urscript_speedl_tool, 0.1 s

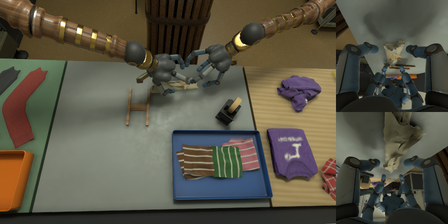R 92 718 460, 62 77 16, 34 -45 83, 96, tips 0 -58 179, 58 0 179, 0 57 179, -57 0 179. L 190 723 491, -60 79 -15, 71 43 -56, 110, tips 0 65 179, 64 0 179, 0 -64 179, -65 0 179. Base. Camera 800, 6 93 37, 100 -7 0

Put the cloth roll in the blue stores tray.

speedl(in_tool([0.020, -0.019, -0.055, 0.19, 0.12, 0.11]), a=5) # right
rq_move(129) # right
set_thumb([0.000, 0.000, 0.000]) # right
set_index([0.000, 0.000, 0.000]) # right
set_middle([0.000, 0.000, 0.000]) # right
set_ring([0.000, 0.000, 0.000]) # right
speedl(in_tool([-0.029, -0.021, 0.023, -0.08, 0.13, -0.03]), a=5) # left
rq_move(112) # left
set_thumb([0.000, 0.000, 0.000]) # left
set_index([0.000, 0.000, 0.000]) # left
set_middle([0.000, 0.000, 0.000]) # left
set_ring([0.000, 0.000, 0.000]) # left
set_base([0.000, 0.000, 0.00])
